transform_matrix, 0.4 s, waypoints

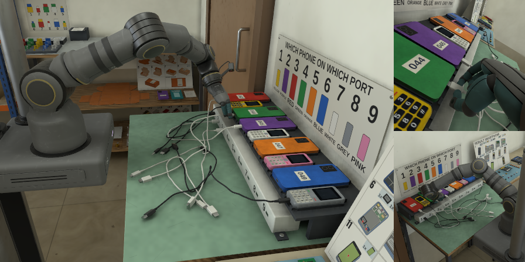R 542 125 66, 33 -3 -94, -3 -100 2, 0, tips 13 29 90, 16 47 91, 6 37 52. Base. Camera 297 -776 502, 14 88 -46, 99 -15 1
matrix: 0.944 -0.029 0.328 0.542 -0.022 -0.999 -0.025 0.125 0.328 0.017 -0.944 0.066; gripper: 0.000; thumb: 0.013 0.029 0.090; index: 0.016 0.047 0.091; middle: 0.006 0.037 0.052
base: 0.000 0.000 0.000

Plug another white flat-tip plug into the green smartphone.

matrix: 0.944 -0.029 0.329 0.550 -0.022 -0.999 -0.026 0.126 0.330 0.017 -0.944 0.066; thumb: 0.019 0.052 0.075; index: 0.020 0.026 0.075
